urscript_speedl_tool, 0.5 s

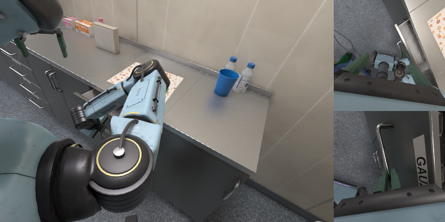R -244 616 510, 8 86 50, 46 -48 75, 10. L -402 271 547, 0 100 0, 97 0 22, 110. Camera 656, 8 67 74, 99 -12 0

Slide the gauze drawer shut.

speedl(in_tool([-0.012, 0.120, 0.066, 0.00, 0.00, 0.00]), a=5) # right
rq_move(241) # right
speedl(in_tool([0.000, 0.000, 0.000, 0.00, 0.00, 0.00]), a=5) # left
rq_move(0) # left
